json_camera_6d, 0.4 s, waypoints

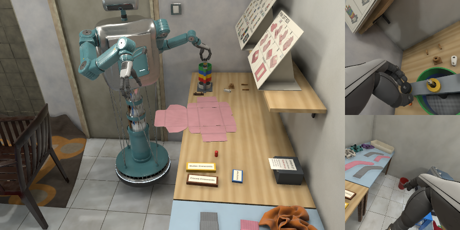R -184 -120 1308, 32 86 39, -36 49 -79, 96, tips 15 -17 120, 21 110 123, 4 111 122. L 257 -441 2144, 8 84 54, -91 28 -29, 32, tips 15 -23 124, 24 -71 125, 6 -71 125. Base. Camera 988, -5 -85 -53
{"right": {"position": [-0.184, -0.120, 1.308], "rotation": [0.877, -0.115, -0.466, -0.356, 0.495, -0.793], "gripper": 0.096, "thumb": [0.015, -0.017, 0.120], "index": [0.021, 0.110, 0.123], "middle": [0.004, 0.111, 0.122]}, "left": {"position": [0.257, -0.441, 2.144], "rotation": [0.396, 0.469, -0.789, -0.915, 0.276, -0.294], "gripper": 0.032, "thumb": [0.015, -0.023, 0.124], "index": [0.024, -0.071, 0.125], "middle": [0.006, -0.071, 0.125]}, "base": [0.000, 0.000, 0.000]}

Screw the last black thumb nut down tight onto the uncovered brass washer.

{"right": {"position": [-0.184, -0.120, 1.308], "rotation": [0.877, -0.115, -0.466, -0.356, 0.495, -0.793], "gripper": 0.096, "thumb": [0.015, -0.017, 0.120], "index": [0.021, 0.111, 0.121], "middle": [0.004, 0.111, 0.122]}, "left": {"position": [0.257, -0.441, 2.144], "rotation": [0.396, 0.469, -0.789, -0.915, 0.276, -0.294], "gripper": 0.020, "thumb": [0.015, -0.028, 0.125], "index": [0.024, -0.065, 0.125], "middle": [0.006, -0.063, 0.125]}, "base": [0.000, 0.000, 0.000]}
